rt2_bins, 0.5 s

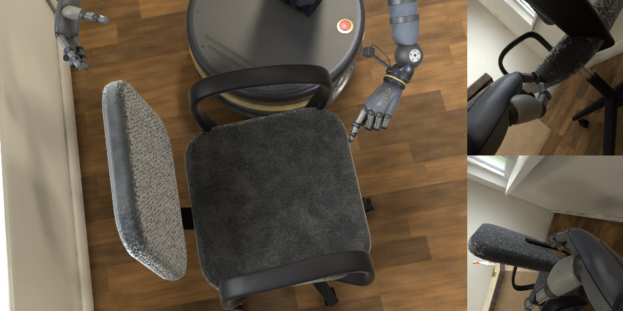R 501 -125 767, 6 100 6, 92 -3 -39, 96, tips 15 -12 123, 21 106 124, 4 106 125, -13 107 122, -28 104 102. L 206 439 385, 61 16 -78, -79 7 -61, 0, tips 33 -78 95, 27 -109 122, 5 -40 64, -10 -38 59, -22 -37 55. Camera 880 701 2254, -22 -26 -94, -58 81 -9

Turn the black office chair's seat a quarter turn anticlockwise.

0 128 128 128 128 128 128 0 128 128 128 128 128 128 128 128 128 128 128 128 128 128 128 125 95 127 117 128 101 255 128 128 128 128 128 128 128 128 128 128 128 128 128 128 128
